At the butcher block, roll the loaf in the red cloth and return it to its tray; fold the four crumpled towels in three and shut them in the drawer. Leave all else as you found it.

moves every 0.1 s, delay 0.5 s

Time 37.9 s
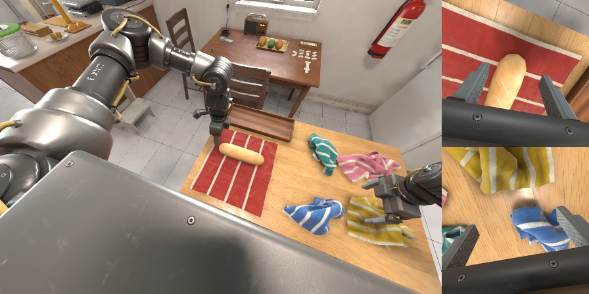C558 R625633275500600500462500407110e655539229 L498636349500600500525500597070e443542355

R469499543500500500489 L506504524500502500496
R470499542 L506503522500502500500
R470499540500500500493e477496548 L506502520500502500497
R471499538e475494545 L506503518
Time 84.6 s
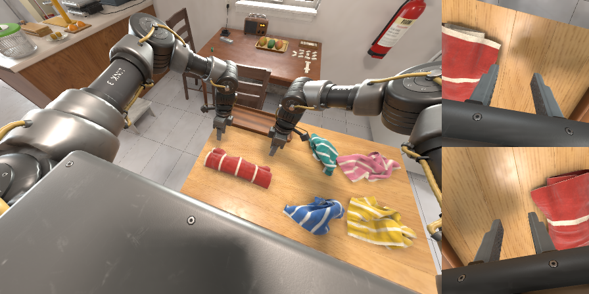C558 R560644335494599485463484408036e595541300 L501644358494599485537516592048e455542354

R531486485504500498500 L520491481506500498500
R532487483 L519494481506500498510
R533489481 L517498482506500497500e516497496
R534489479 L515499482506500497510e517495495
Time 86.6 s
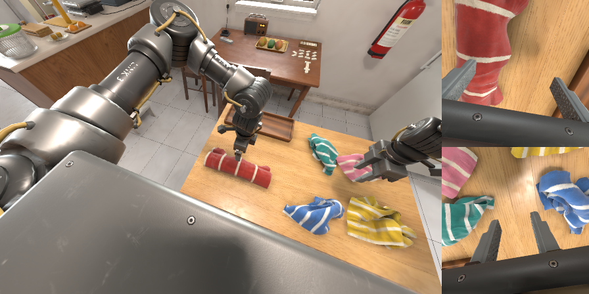C557 R621622298499600500463500407042e646526250 L523636335506599514537485592105e473537350

L492509481
L493509482499500501503
L494510484499500500500
L495510485498500500504
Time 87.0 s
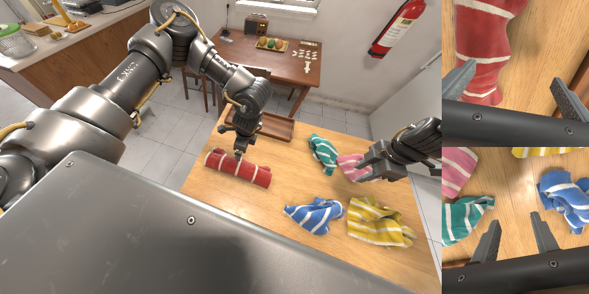C558 R621622298500600500463500407042e646526250 L523636334506599513537485592105e473537349

L496511489
L497511493
L498511496499500501500
L499511498
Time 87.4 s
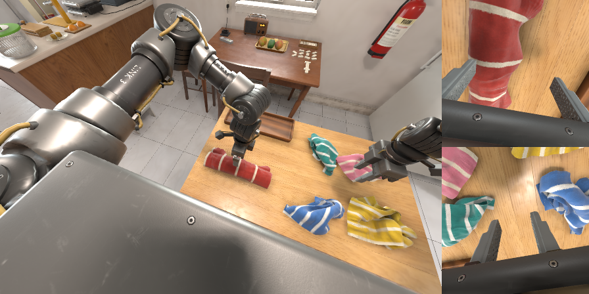C558 R621622298500600500463500407042e646526250 L521639329505599513537487592106e475539349

L500511500
L500512500
L499513500
L499513500
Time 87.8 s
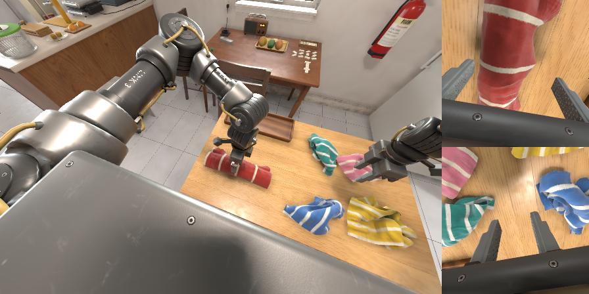C558 R621622298500600500463500407042e646526250 L519643324505599511537488592110e475543349

L499513500e502508499
L500513500
L500514500
L500514500
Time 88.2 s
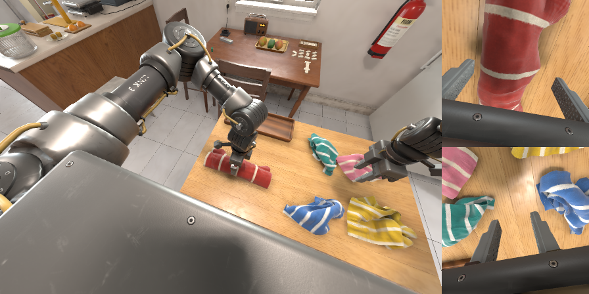C558 R621622298500600500463500407042e646526250 L519647324504599510537489592110e476547349

L500514500
L500514500
L500510500
hold
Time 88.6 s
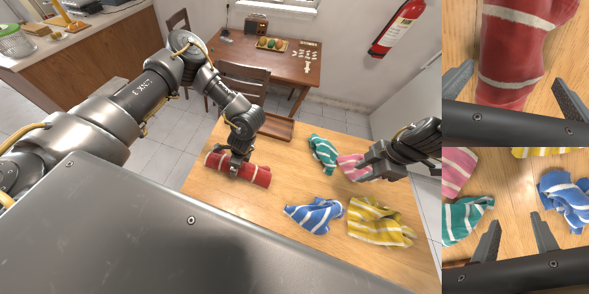C558 R621622298500600500463500407042e646526250 L519652324504599510537489592110e477550349

hold
hold
L499500498500500500497
L499500496
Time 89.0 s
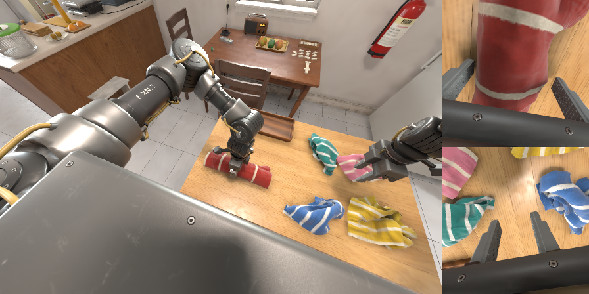C558 R621622298500600500463500407042e646526249 L519658324504599510537489592110e477555348

L498500495
L498500496500500499497
L498501497
L499501497500500500497
L499501497
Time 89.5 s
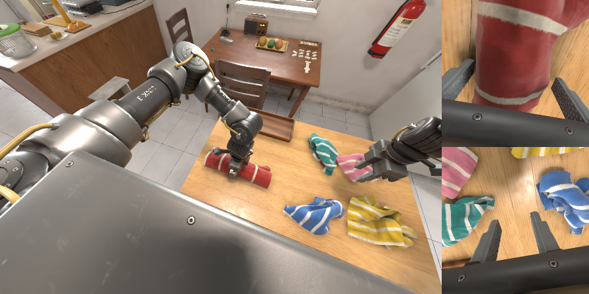C558 R621622298500600500463500407042e646526250 L519659323504599510537489592110e477556348

L499500498500501500497
hold
L500500499500500500497
L500500500
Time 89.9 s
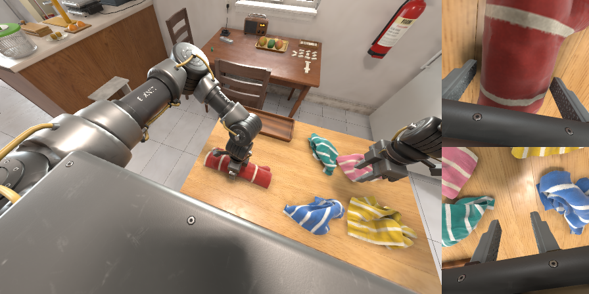C558 R621622298500600500463500407042e646526250 L518659322504599510537489592101e477557348

L500500500500500500497
L500500500
L500500499500500500497
hold
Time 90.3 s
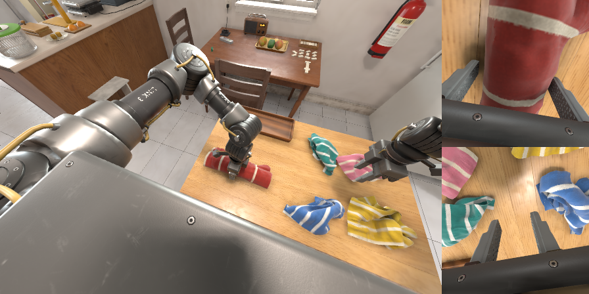C558 R621622298500600500463500407042e646526250 L518659321504599510537489592095e477557348

L500500500500500500497
L500500500
L500500500500500500497
hold
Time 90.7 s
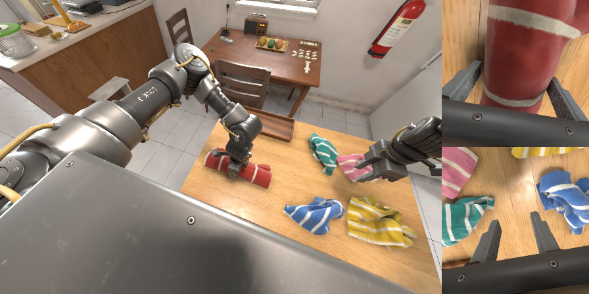C558 R621622298500600500463500407042e646526250 L518659321504599510537489592089e477557348

L499500500500500500497
hold
L499499500500500500497
hold
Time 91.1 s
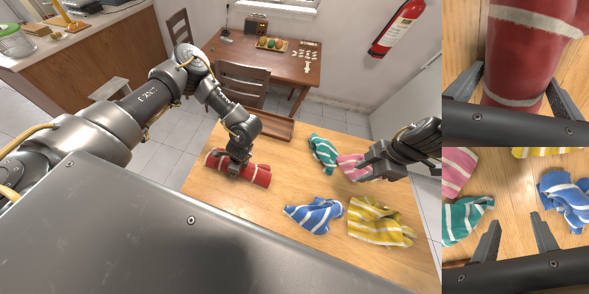C558 R621622298500600500463500407042e646526250 L518659321504599510537489592083e477557348

L500500500500500500497
hold
hold
hold
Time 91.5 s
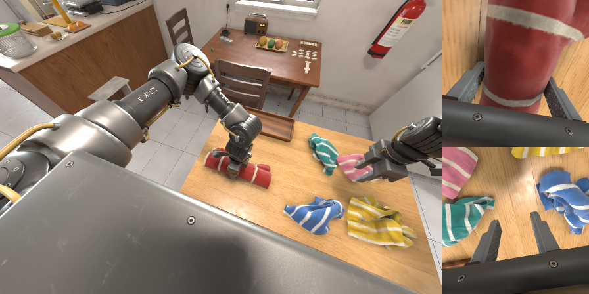C558 R621622298500600500463500407042e646526250 L518659321504599510537489592077e477557348

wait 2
L500493500
L500486500
L500481501
L500481501
L500482501
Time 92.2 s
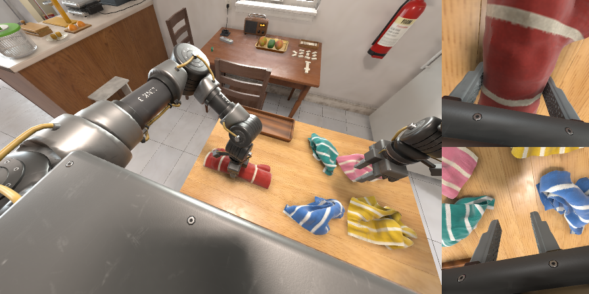C558 R621622298500600500463500407042e646526250 L518659321504599510537489592075e477557348

L500483502e500482501
L500485503
L500486504
L499488505500498500500
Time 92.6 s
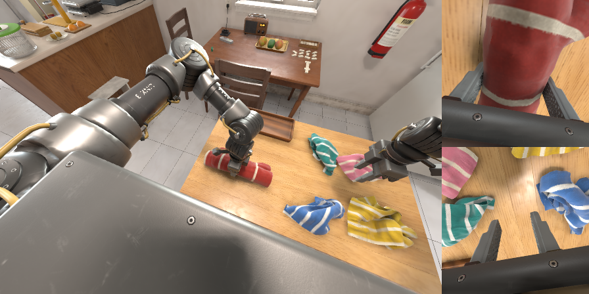C558 R621622298500600500463500407042e646526249 L518655321504599510537489592075e477554349

L498488508500496500500
L497488513500495499500
L497488517500495499500
L495489522500495499500
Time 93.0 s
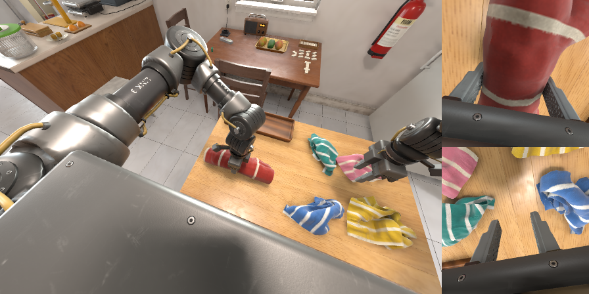C558 R621623298500600500463500407042e646526250 L518649322504599510537489592075e476548349

L494490526500495500500
L493490530500494500500
L492491532500494500500
L491492535500495499500
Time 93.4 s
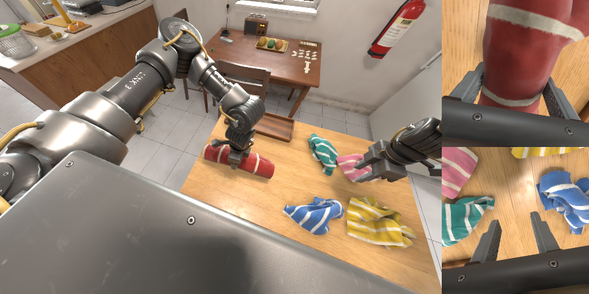C558 R621623298500600500463500407042e646526250 L517645326504599510533489594075e474545350

L491493534500495499500
L494495523
hold
hold
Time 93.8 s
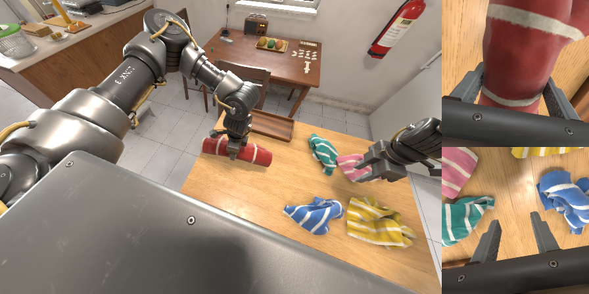C558 R621623298500600500463500407042e646526250 L515641336504599510526489596075e467541352

L501499499
hold
hold
hold
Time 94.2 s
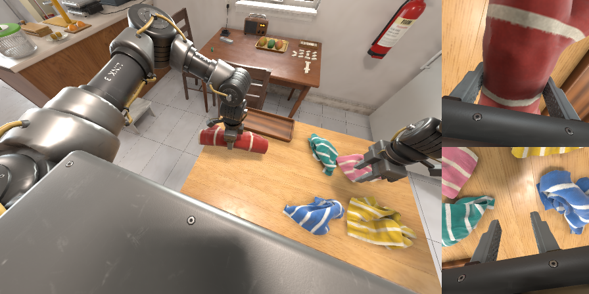C558 R621623298500600500463500407042e646526249 L513639347504599510520489597075e459540353

hold
hold
B500500499
B500500489
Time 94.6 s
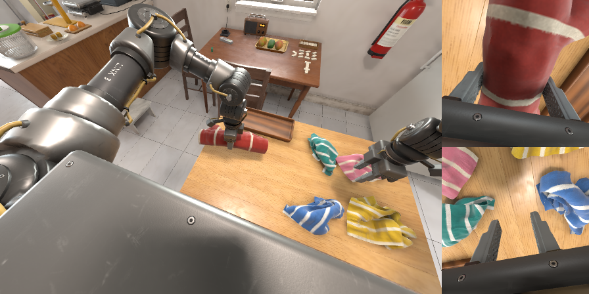C558 R621623298500600500463500407042e646526250 L513639347504599510520489597075e459540354

B500500472
L501499499 B500500454
R502501497 B500500443
R503501497 L503498498 B500500439
L502499499 B500500444
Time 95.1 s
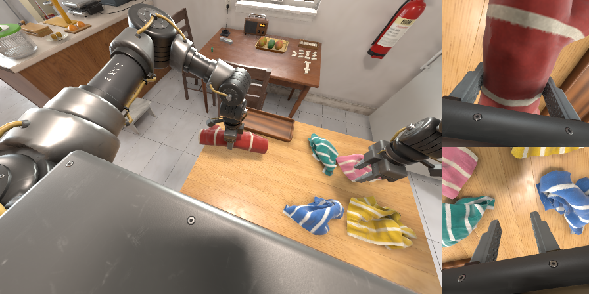C558 R621623298500600500463500407042e646526249 L513639347504599510520489597076e460540354

R499499500 B500500458
L497500501 B500500477
R497498502
R497499503 L496500501
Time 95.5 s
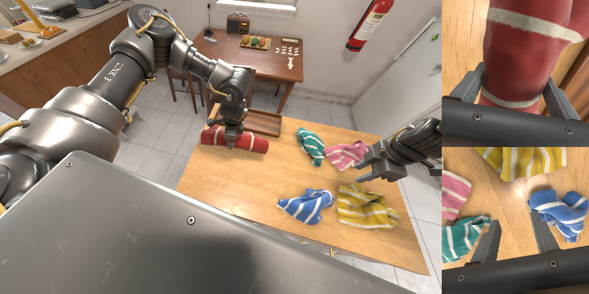C558 R621623298500600500463500407043e646526249 L513639347504599510520489597075e459540353

hold
hold
hold
hold
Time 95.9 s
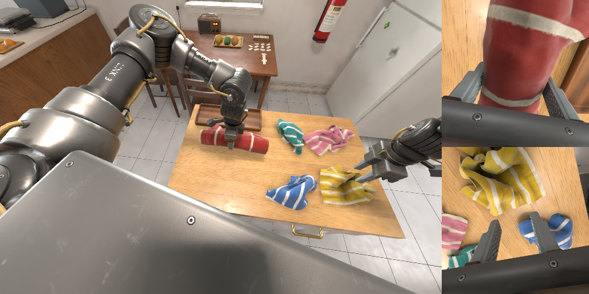C557 R621623298499600500463500407042e646526250 L513639347504599511520489597075e459540354

L500499500
hold
hold
hold
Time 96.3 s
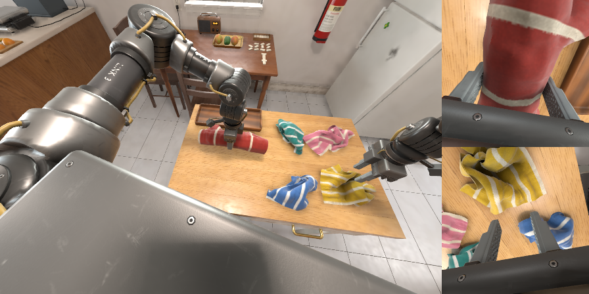C558 R621623298500600500463500407042e646526250 L513639347504599510520489597075e459540353

L500499503
L499499521
L497500541500499500500
L495500554500498500500
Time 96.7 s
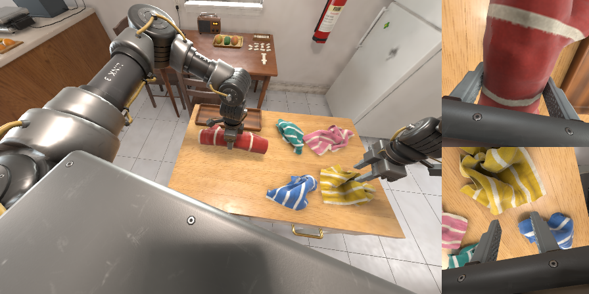C558 R621623299500600500463500407042e646526250 L513639347504599510520489597075e459540353

L495501554501498501500
L496500551501498501500e501501500
L498500547501498500500e507501499
L499500543501498500500
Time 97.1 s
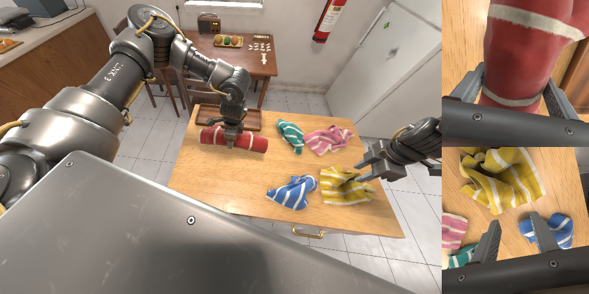C558 R621623299500600500463500407042e646526250 L513639350504599510521489597075e458540354

L498501539
L498502535501498500500
L498502532501498500500
L500503526501498500500
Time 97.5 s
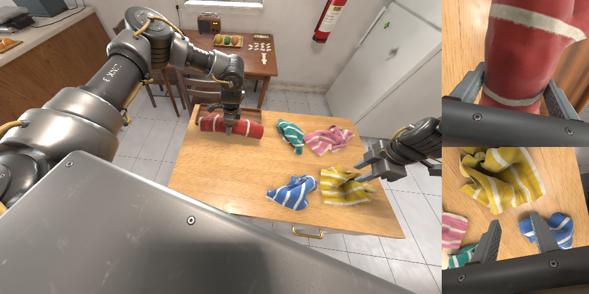C558 R621623298500600500463500407042e646526249 L511640369503599511518489598075e457541354

L502503522
L502504518501499501500
L502505516
L501508514
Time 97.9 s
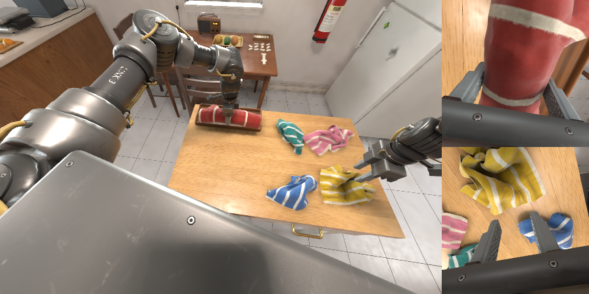C558 R621623298500600500463500407042e646526250 L510640385502599511516489598075e460543354

L501510513
L501511510
L502511506
L500507503
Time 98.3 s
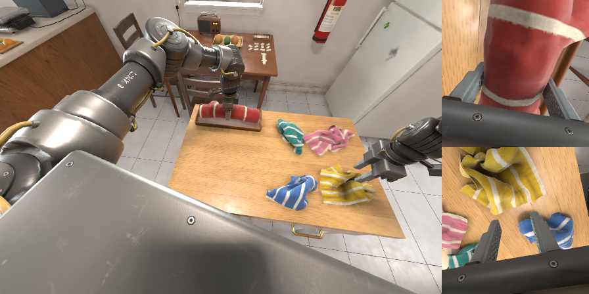C558 R621623299500600500463500407042e646526250 L511642395502599512514488598075e465546353

hold
hold
hold
hold
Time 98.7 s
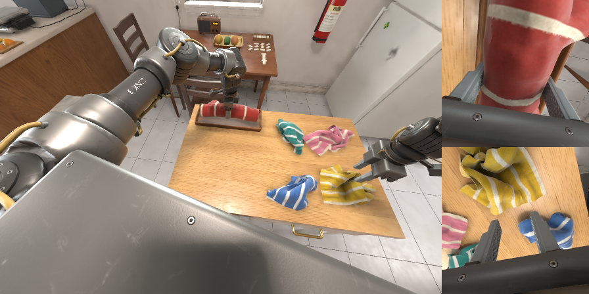C558 R621623298500600500463500407042e646526250 L511646399501599512514488598075e470551351

hold
L501505501
L501511502
L501515502
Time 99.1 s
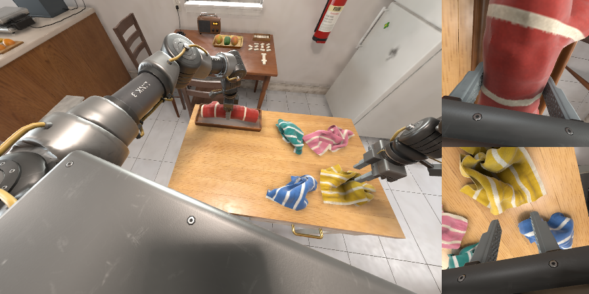C558 R621623299500600500463500407042e646526250 L511648400501599512514488598075e471553351

L501513502
L501512502e505516497
L501509502e504514497
L500508502e504513497
L500506502
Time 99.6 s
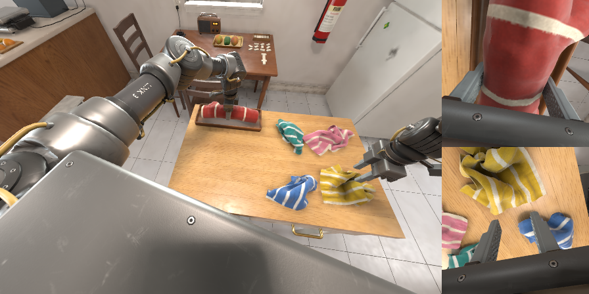C558 R621623299500600500463500407042e646526250 L512650401501599512514488598075e473555350

L500506501
L500505501
L500505501
L500504502
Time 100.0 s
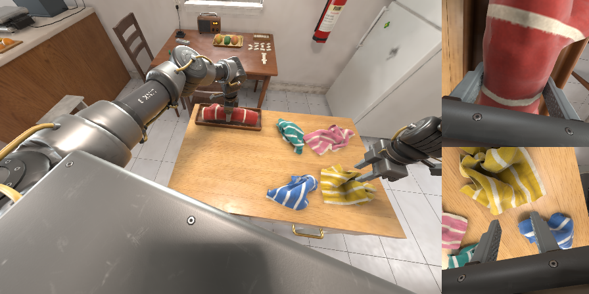C558 R621622298500600500463500407042e646526249 L512653401501599512514488598075e475559349

L500503502
hold
hold
L500500500
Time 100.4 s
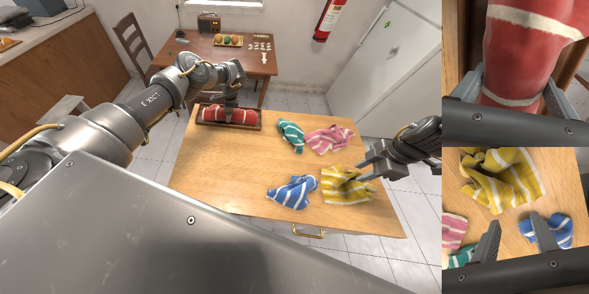C558 R621621298500600500463500407042e646525249 L512656402501599512514488598075e477563347

hold
hold
L500500500500500500506
hold
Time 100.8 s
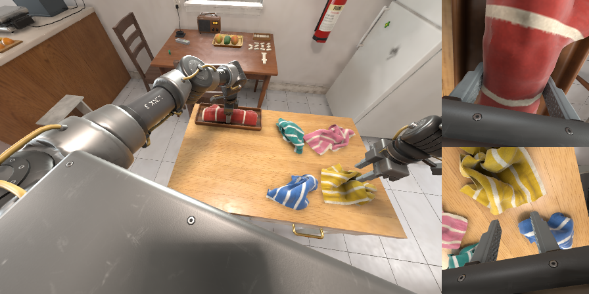C558 R621621299500600500463500407042e646525249 L512657403501599512514488598075e478564347

L500500501
hold
L500500500500500500507
hold
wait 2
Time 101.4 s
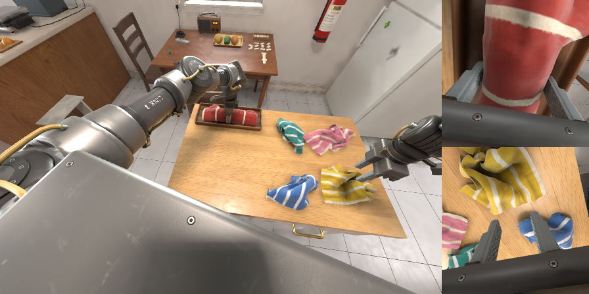C558 R621621299500600500463500407042e646525249 L512657403501599512514488598081e479564347

hold
hold
L500499500
L500497500
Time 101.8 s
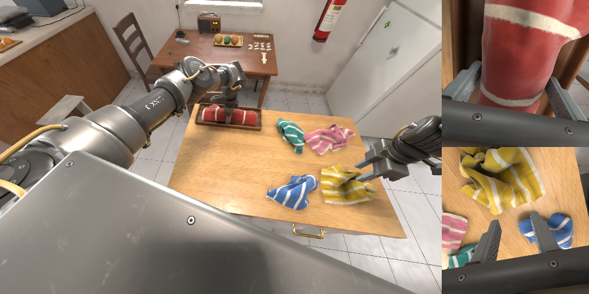C558 R621621299500600500463500407042e646525249 L512657403501599512514488598088e479564346

L500493500
L500488499
L500483499
L499479498
L499476497
L499475497
L499475497
L499477496
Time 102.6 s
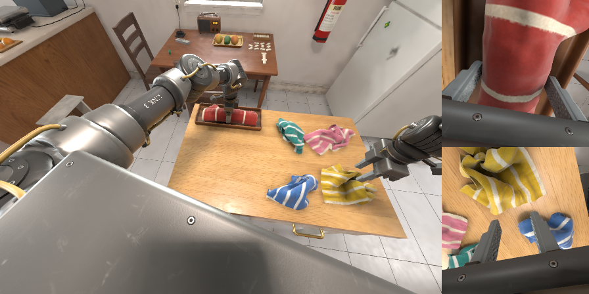C558 R621621299500600500463500407042e646525249 L512654403501599512514488598088e477561348

L499479496500500500497
L498482494499500500500
L495484493
L491485490498500500495
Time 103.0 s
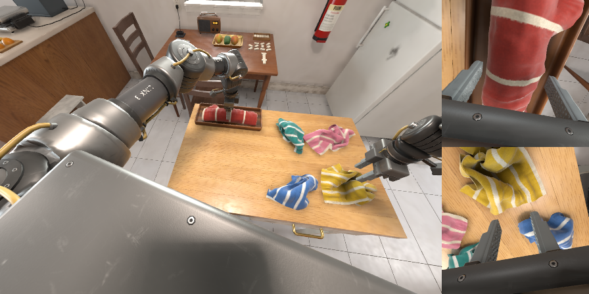C558 R621621299500600500463500407042e646525249 L512646402501599512514488598088e473555350

L486486487499500500490
L481487484499500500500e469482506
L478487481498500500495
L475487479
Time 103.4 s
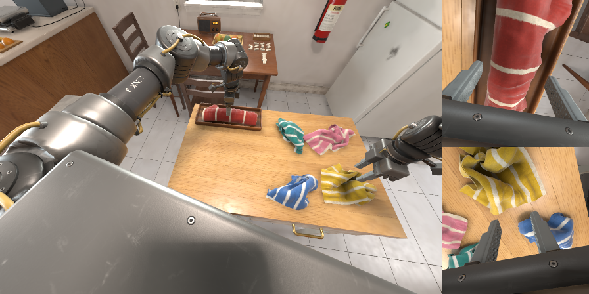C558 R621621299500600500463500407042e646525250 L511637400501599512514488598085e468547352

L473488478498500500495
L469489476
L468489474498500500495
L466490472
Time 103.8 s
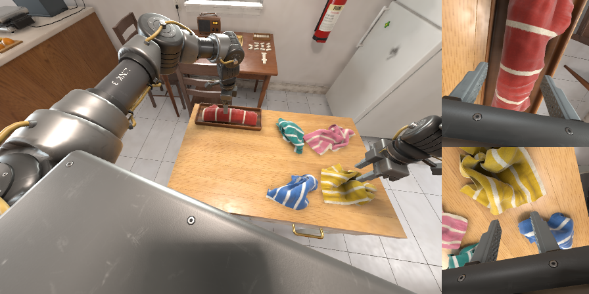C558 R621621299500600500463500407042e646525249 L507633396501599511514489598075e460543353

L467492473498500501500
L478495482
L490498492
hold
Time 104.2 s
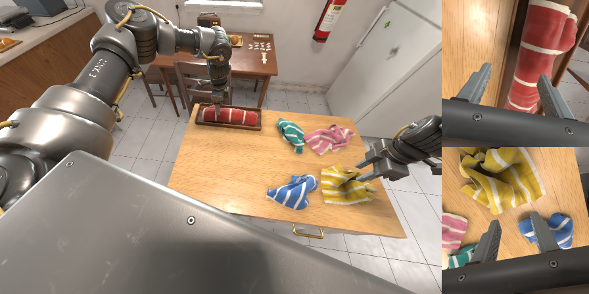C558 R621621299500600500463500407042e646525249 L497628388501600509514491599065e445537355

hold
hold
B500500502
B498500508
